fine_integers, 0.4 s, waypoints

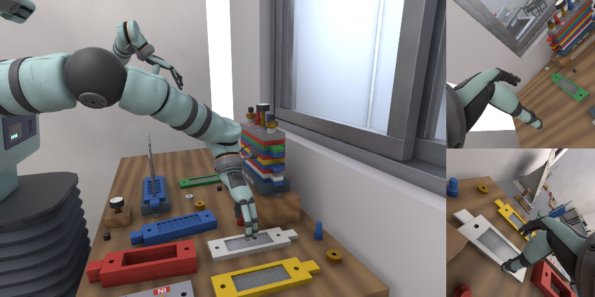R 607 -316 860, 0 0 -100, 0 -100 0, 71, tips 13 -3 104, 20 81 105, 6 81 105. L 495 168 1127, 0 0 -100, -100 0 0, 81, tips 13 10 103, 18 -89 104, 3 -90 105. Base. Camera 450 -800 1180, 23 93 -28, 97 -25 -5
60715,-31619,85972,-31404,-69,-65,7088,1284,-277,10436,2021,8060,10518,551,8082,10502,49537,16836,112656,22213,-22195,-24,8060,1268,1031,10331,1784,-8904,10426,347,-8953,10525,0,0,0

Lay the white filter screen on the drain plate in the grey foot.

60816,-31491,81482,-31402,-68,-66,7106,1288,-314,10433,2019,8078,10515,548,8099,10502,49559,16821,112644,22218,-22199,-18,8060,1267,1031,10331,1784,-8904,10426,347,-8953,10525,-15,-1,3
